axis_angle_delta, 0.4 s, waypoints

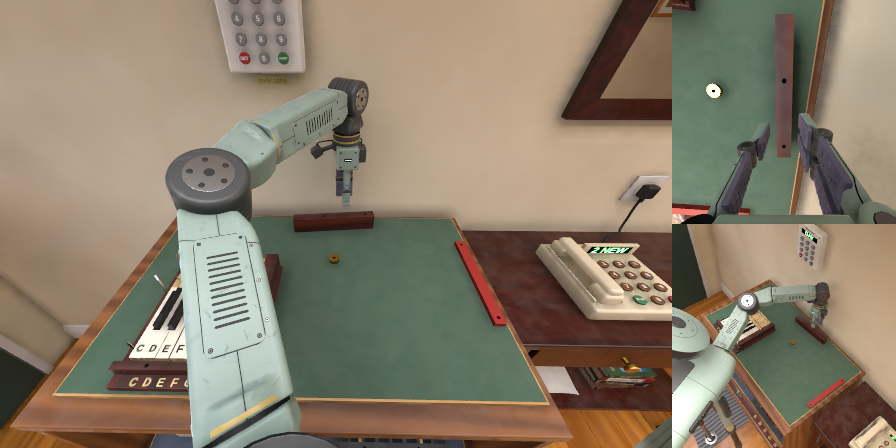R 770 -295 128, 0 0 -100, 94 -33 0, 36. Base. Camera 234 -34 517, 71 -31 -64, -40 -92 0

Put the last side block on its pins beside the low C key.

position: 0.0 0.1 -6.2; rotation: 0.64 0.31 -0.70 0.2
base: 0.0 0.0 0.0
